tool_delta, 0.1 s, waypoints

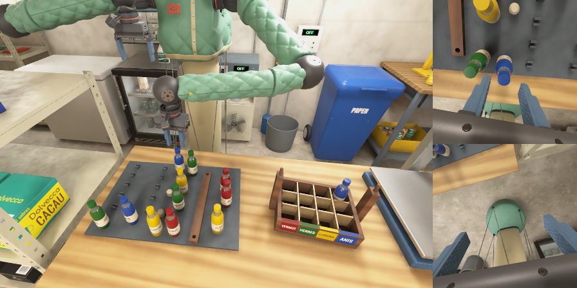R -310 245 856, 0 100 0, -98 0 18, 110. L -155 482 612, 0 100 0, -97 0 25, 42. Base. Camera 643, 0 62 78, 100 1 0

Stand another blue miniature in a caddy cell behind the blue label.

R500501500 L498499531500500500500 B500499500
